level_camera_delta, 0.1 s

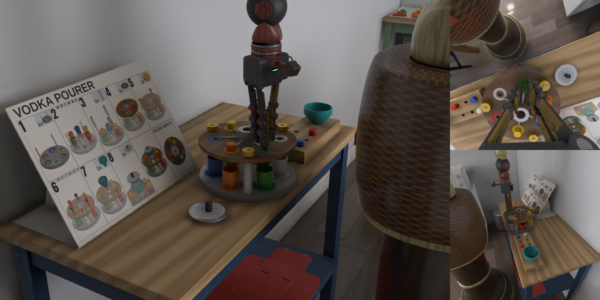R 87 479 1158, 1 100 0, -77 1 -64, 19. Camera 1448, 0 41 91, 100 1 0

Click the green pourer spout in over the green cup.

R499512500500500500491
